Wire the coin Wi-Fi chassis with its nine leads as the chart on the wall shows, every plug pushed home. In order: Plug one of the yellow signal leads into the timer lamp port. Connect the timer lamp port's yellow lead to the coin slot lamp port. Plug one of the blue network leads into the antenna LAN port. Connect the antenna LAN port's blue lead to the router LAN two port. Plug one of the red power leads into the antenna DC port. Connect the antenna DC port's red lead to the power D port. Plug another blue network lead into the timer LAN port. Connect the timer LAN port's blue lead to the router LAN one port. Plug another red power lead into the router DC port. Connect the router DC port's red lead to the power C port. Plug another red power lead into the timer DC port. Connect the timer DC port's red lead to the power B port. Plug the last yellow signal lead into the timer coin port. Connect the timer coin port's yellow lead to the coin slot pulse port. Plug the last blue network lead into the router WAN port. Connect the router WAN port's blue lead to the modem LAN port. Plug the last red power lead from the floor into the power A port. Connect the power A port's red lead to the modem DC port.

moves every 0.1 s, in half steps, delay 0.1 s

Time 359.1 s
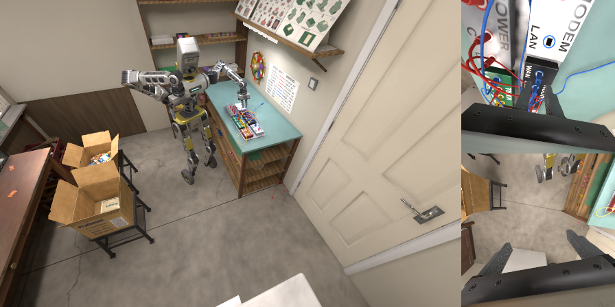C548 R433658470500600500570500572110e365615488 L540746631512595470593500537026e479671689

L532446541551532515500
L554466559547542510500
L572482578543546507500
L585492590542546504500e550500475
L591496594542546499500e539504479
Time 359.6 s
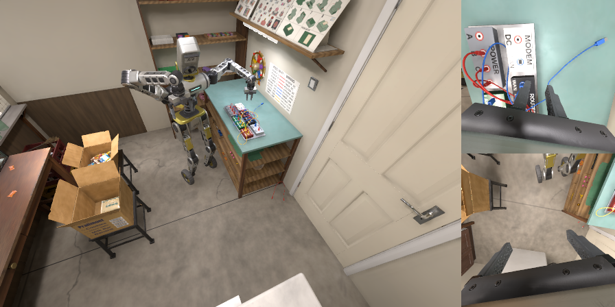C548 R434658470500600500570500572110e365615488 L552732645499599515600500507031e498665682

L594498597541546495500
L596500597540546492500
L594508597540546487500
L592518594539548484500
L582538583537548480500
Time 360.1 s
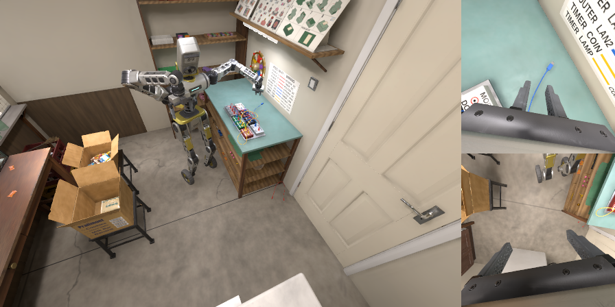C548 R434658470500600500570500572110e365615488 L577733671517586548594501465031e507664677

L567562565537546478500
L542584540527536481500
L520594520517524487500
L508586510508514493500
L501570504
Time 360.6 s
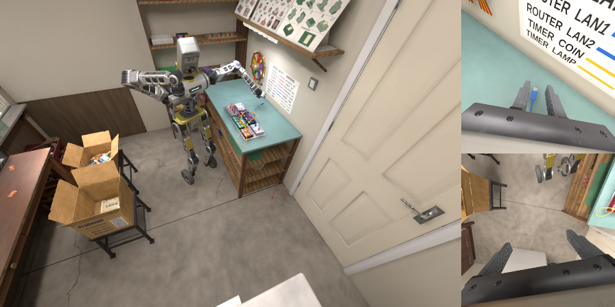C548 R434658470500600500570500572110e365615488 L592751686549566558576501435031e514667671

L498538501
L498512501
hold
hold
hold
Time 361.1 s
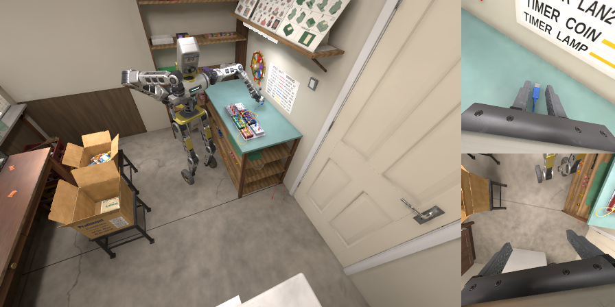C548 R434658470500600500570500572110e365615488 L593760686551564557574501433031e518671667

L500516500499502498500
L500530500
L502532499
L502528499
L500522500
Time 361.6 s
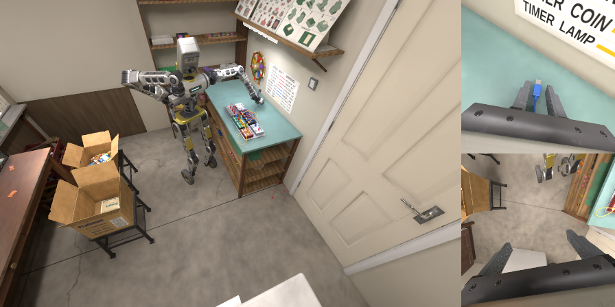C548 R434658470500600500570500572110e365615488 L593766686552564556573500432031e521673665

L500514500
hold
L498502501
L498502501500500500469
hold
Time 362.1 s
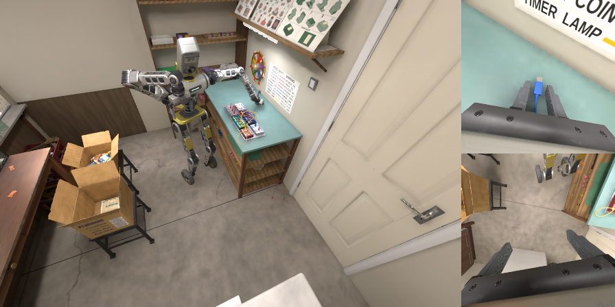C548 R434658470500600500570500572110e365615488 L593769686552564556573500432031e522675663

hold
hold
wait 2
L499468498498500501500
L496434495494502502500
L487410494488504509500
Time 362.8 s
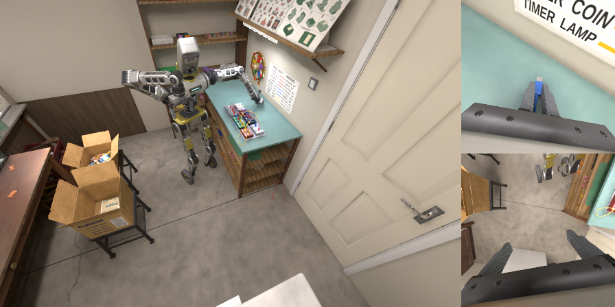C548 R434658470500600500570500572110e365615488 L593764686552565556573500432014e521673664

L481400488483508517500e425456568
L472394483477510524500
L461398474471510530500
L443414461467514538500
L425436449463516544500
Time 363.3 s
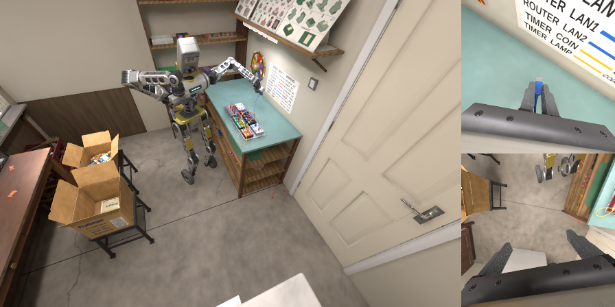C548 R434658470500600500570500572110e365615488 L582734679537587533566500425014e498660682

L411460439460518547500e461492516
L405478435461518549500e476504511
L403490434464516552500e489508506
L400500432464516554500
L401508434466518553500
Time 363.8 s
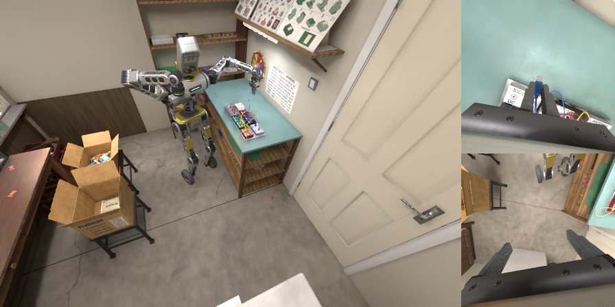C548 R434658470500600500570500572110e365615488 L559728664500600500555500416014e491660685

L405514439469516554500
L413528445470516556500
L428544454471516555500e548524480
L452568469479514548500
L474584482485510535500
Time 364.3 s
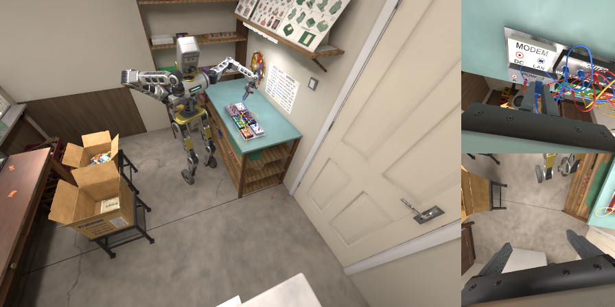C548 R433658470500600500570500572110e365615487 L536736649451584477541499409014e498662682

L486580492492506520500
L495562498498502505500
L500536500
hold
L500502500
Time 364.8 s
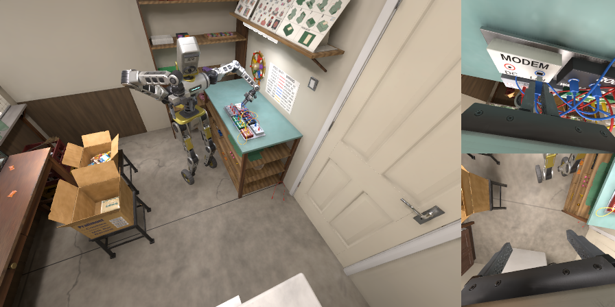C548 R434658470500600500570500572110e365615488 L534752648439575475538499407014e511667674

L500500500
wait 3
L500502500501500502500
L500506500
L501508502
L499506503
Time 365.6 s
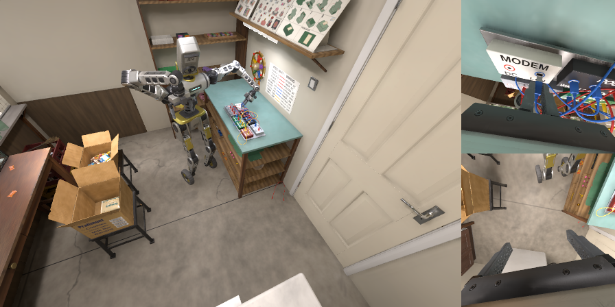C548 R434658470500600500570500572110e365615488 L534753648439575475538500407014e512667673

L498510501
L499514498
L502516499
L500518500
L500520500
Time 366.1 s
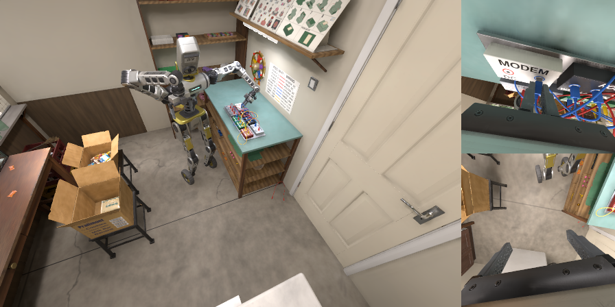C548 R433658470500600500570500572110e365615488 L534756648438575475538500408014e514668672

L500522500
L500518500
hold
L500508500
L500504500
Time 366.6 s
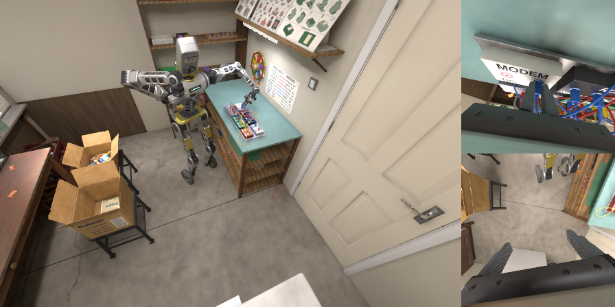C548 R433658470500600500570500572110e365615488 L534757648438574475538500408014e515668671

L500502500
hold
hold
L500502500500500500515
hold
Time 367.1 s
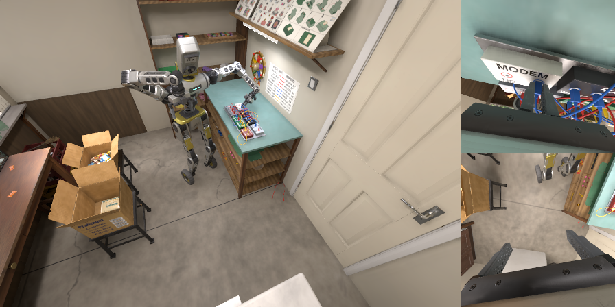C548 R433658470500600500570500572110e365615488 L534757648439575475538500408014e515668671

hold
hold
L501488502504500492500
L504466500509500478500
L507442502516502462500
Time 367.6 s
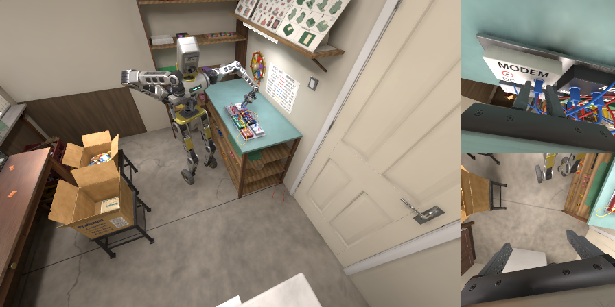C548 R434658470500600500570500572110e365615488 L534754648445580477538500407029e510666675

L508424504520504450500e400466558
L506410500518510446511e397468549
L502396493516522451500e410470533
L497388486511536460500e430476519
L490390478506550470500e445486514
